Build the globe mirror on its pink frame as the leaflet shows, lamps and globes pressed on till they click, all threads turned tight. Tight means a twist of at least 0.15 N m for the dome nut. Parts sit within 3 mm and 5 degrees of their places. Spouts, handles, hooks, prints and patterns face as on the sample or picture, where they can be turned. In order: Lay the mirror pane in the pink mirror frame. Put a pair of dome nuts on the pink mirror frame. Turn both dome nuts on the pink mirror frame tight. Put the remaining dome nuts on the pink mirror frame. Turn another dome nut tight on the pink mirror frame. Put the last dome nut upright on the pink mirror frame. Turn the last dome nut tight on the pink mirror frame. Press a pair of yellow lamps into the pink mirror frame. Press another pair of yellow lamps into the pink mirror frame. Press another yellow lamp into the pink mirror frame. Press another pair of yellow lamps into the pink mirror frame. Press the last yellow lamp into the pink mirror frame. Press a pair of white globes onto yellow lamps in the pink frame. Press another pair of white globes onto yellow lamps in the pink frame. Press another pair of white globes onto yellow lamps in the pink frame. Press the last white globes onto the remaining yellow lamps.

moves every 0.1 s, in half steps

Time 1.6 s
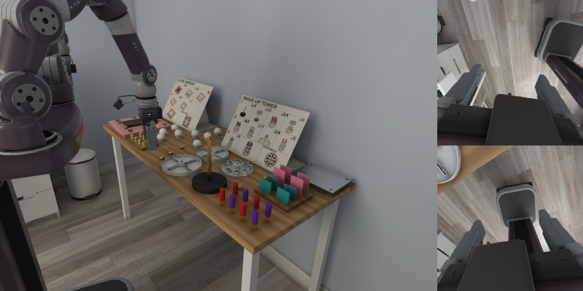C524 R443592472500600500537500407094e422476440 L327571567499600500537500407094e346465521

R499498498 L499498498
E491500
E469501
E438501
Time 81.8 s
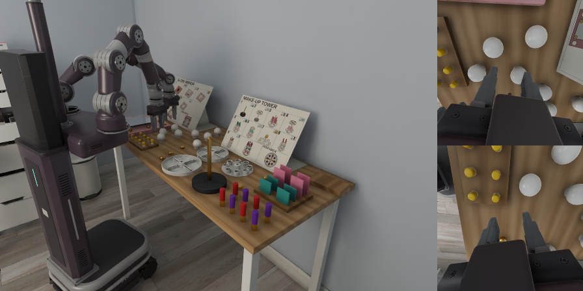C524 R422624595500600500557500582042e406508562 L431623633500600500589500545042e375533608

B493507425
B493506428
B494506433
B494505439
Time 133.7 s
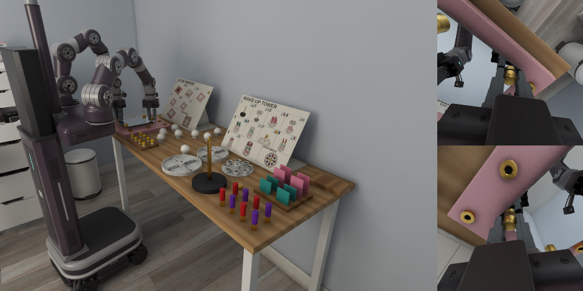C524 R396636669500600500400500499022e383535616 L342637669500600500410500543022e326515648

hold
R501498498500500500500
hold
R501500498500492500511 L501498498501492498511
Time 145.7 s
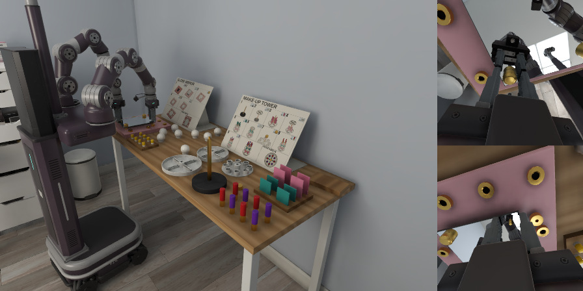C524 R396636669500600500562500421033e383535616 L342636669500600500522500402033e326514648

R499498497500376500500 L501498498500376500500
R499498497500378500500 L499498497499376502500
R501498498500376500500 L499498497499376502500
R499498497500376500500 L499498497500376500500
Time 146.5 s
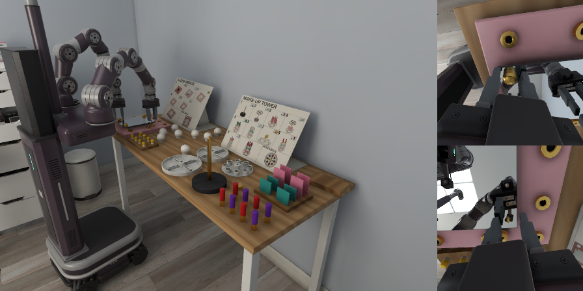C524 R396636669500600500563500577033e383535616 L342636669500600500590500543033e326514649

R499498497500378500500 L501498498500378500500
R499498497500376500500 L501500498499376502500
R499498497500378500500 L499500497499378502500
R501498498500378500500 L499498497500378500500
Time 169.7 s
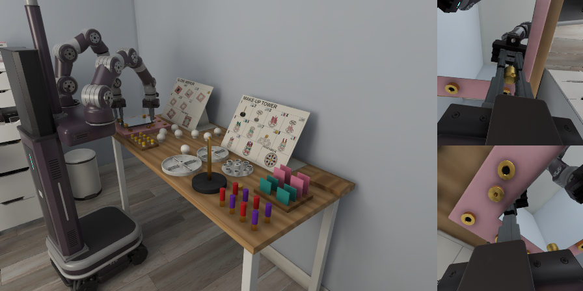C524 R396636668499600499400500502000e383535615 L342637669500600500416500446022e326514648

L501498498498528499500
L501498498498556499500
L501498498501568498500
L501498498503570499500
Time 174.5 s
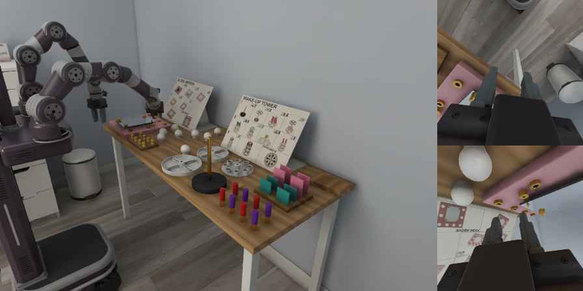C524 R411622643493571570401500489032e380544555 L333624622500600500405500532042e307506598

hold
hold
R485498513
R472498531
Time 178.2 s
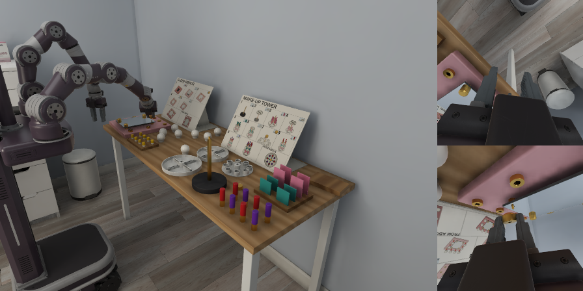C524 R399624651493576565401505484022e373544561 L331623624500600499401500512042e306506598

R482490390452468465500 L490492508502460501500
R481500383450468466500 L490492508500460500500
R481504379450470466500 L490492508500458500500
R484504378451470464500 L490492508500460500500
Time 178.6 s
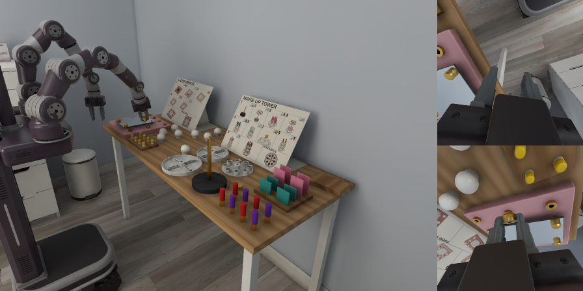C524 R395623631501592540409518462022e367528557 L329622626500600500401500487042e304505599

R483504380452470465500 L488492508500460500500
R485502381451470464500 L487492509500460500500
R487500381450470466500 L490492508502460501500
R487498381452468465500 L491492509502460501500
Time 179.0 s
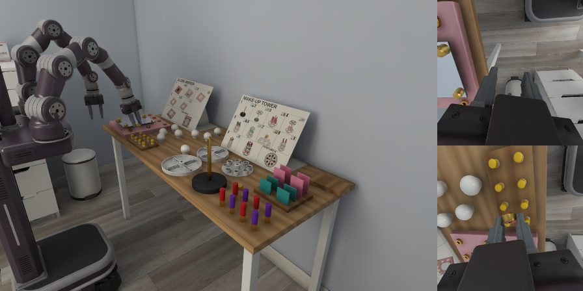C524 R391623604522597506428520434022e359520553 L326621628500600500411500455042e302504599

R487496381452470465500 L490494508500460500500
R486494383452470465500 L490494508500464500500
R487494390454472466500 L490494507500470500500
R489494400457474469500 L493494506500474500500
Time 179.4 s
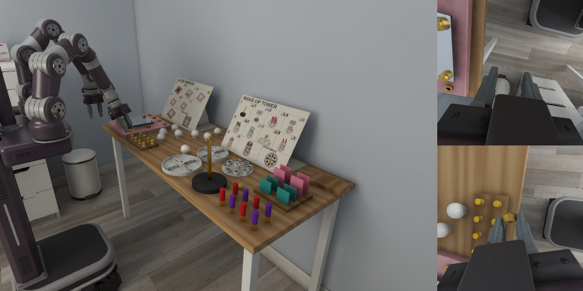C524 R388623583543589485446512417022e351517549 L325620630500600500424500435042e301504599

R492494421467480476500 L495494502500482500500
R495494445477486483500 L497496501502488501500
R496498470487492490500 L498498499
L499498497500498500500
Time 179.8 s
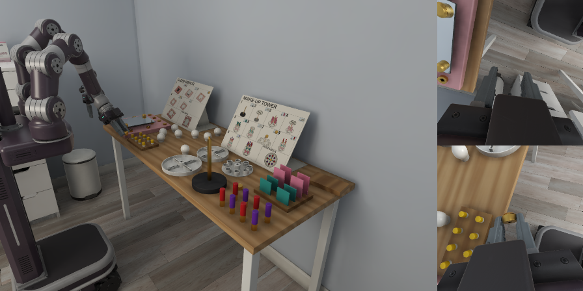C524 R386622569559576474459501409022e346518549 L324619631500600500433500426042e301504599

L499498497
hold
hold
B505495500
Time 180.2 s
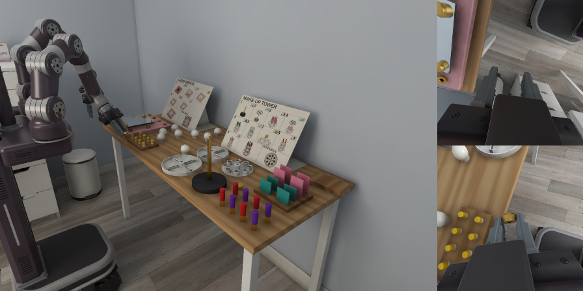C524 R386622568559576474460501409022e346518549 L324619631500600500433500426042e300504599

B513486500
B522476500
B530468500
B537461500
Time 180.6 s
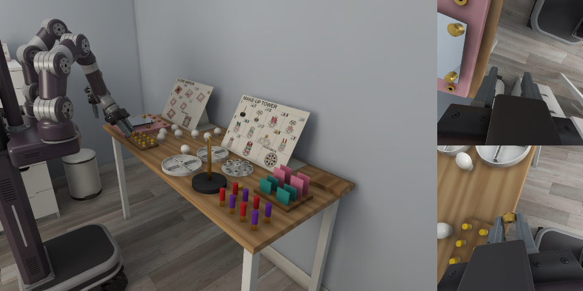C524 R398622567560576474460501409022e358518547 L335619629501600500433501426042e312504598

B541456500
B543453500
B544453499
B542456499
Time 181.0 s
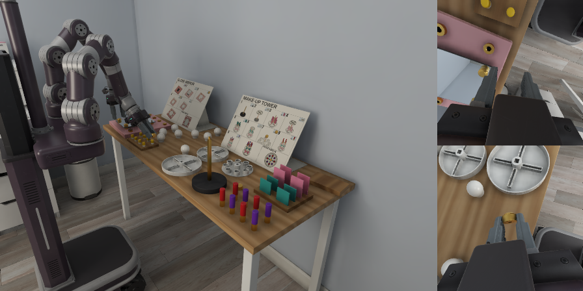C524 R424622563559576474459501409022e384518544 L362619626500600500433500426042e339504594

B537460500
B532465500
B524473500
B516483500
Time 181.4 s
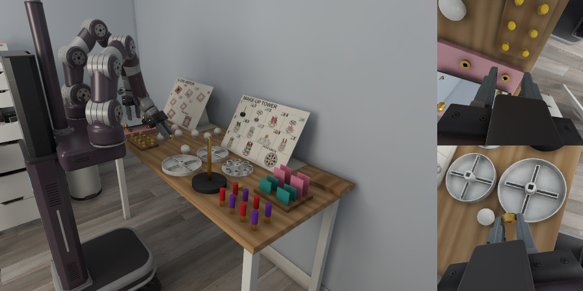C524 R445622560559576474459501409022e404518541 L382619623500600500433500426042e358504591

L496498500500500500500
hold
hold
hold
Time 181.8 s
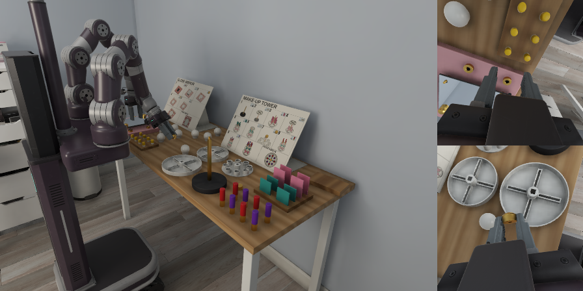C524 R446622560560576474459501409022e406518540 L384619623500600500433500426042e361504591

hold
hold
hold
hold
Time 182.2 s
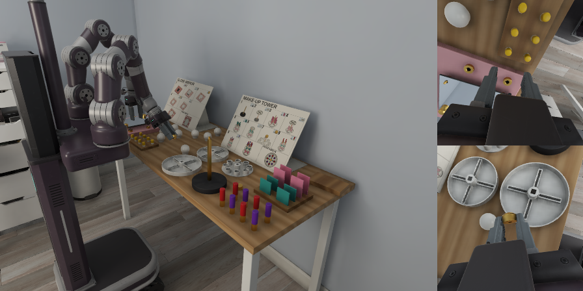C524 R447622560559576474459501409022e407518540 L384619623500600500433500426042e361504591

R481500502 L495498497
R463504509 L495498497
R441506517 L493498497
R428510522
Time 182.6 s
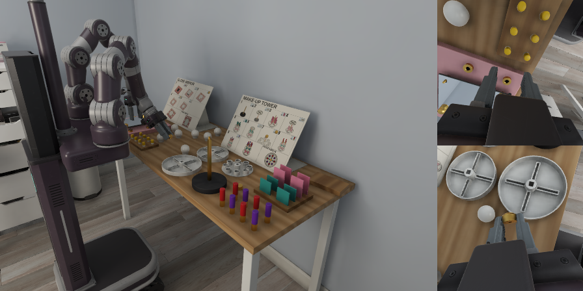C524 R440623562560576474459501409022e402519542 L384619622500600500433500426042e361504591

R421520523 L496498498
R425534520
R444552516
R467562509 L499498497
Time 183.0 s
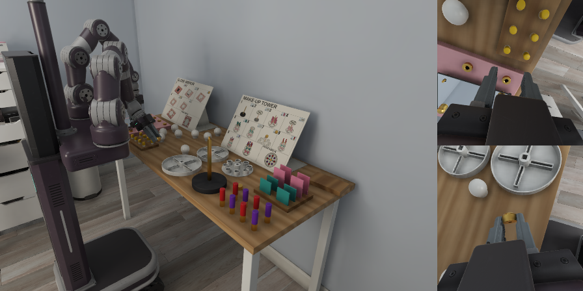C524 R425630567560576474459501409022e393526548 L383619623500600500433500426042e361504591

R488554503
R496538498
R499520497
hold
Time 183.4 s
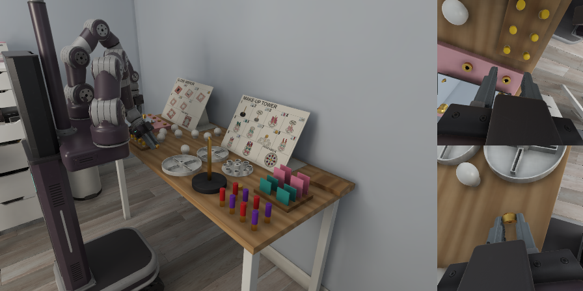C524 R423638568559576474459500409022e392533552 L383619622500600500433500426042e360504591

hold
hold
R501510498
R501522498
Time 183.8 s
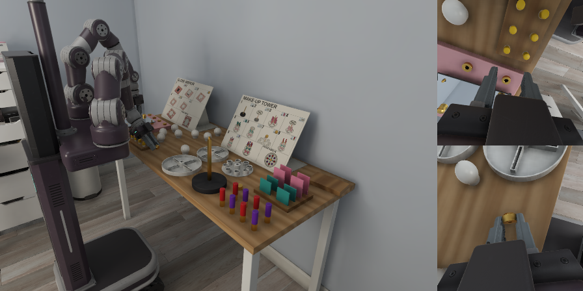C524 R423639568559576474459501409022e392533552 L383619622500600500433500426042e360504591

R501524498
R499520497
R499510497
hold
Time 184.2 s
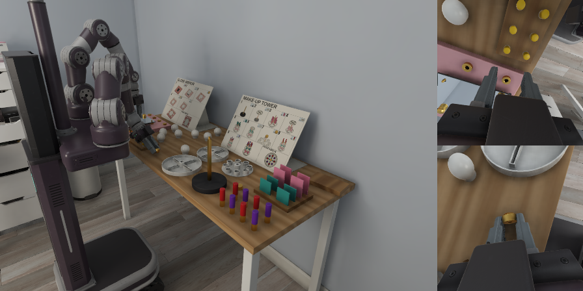C524 R423644568559576474459500409022e392537554 L383619623500600500433500426042e360504591

hold
hold
R501500498
R501504498
R501506498
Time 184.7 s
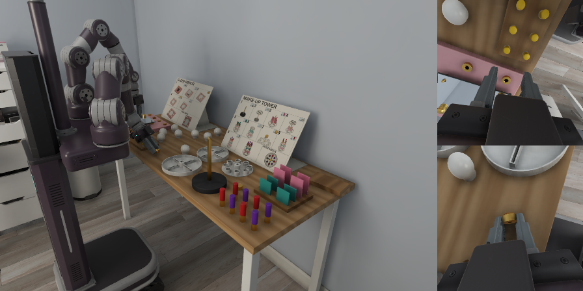C524 R424644568559576474459500409022e392537554 L383619623500600500433500426042e360504591

R499508497
R499508497
R499508497
R501508498
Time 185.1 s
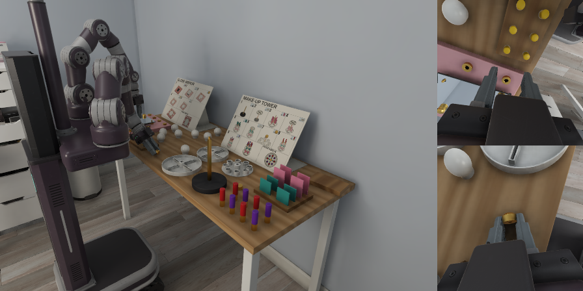C524 R423646568559576474459500409022e391539555 L383619623500600500433500426042e360504591

R501508498
R501498498
hold
hold
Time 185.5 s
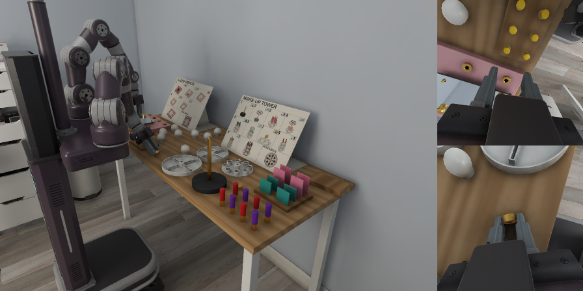C524 R424646568559576474459500409022e392539555 L383619623500600500433500426042e360504591

hold
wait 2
R499498497500500500512
hold
hold
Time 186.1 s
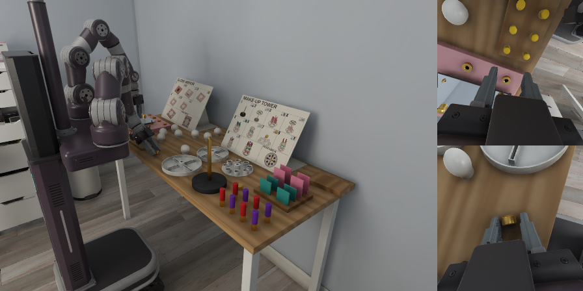C524 R423646568559576474459500409034e391539555 L383619623500600500433500426042e360504591

hold
hold
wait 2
R501498498
R501498498501500503500
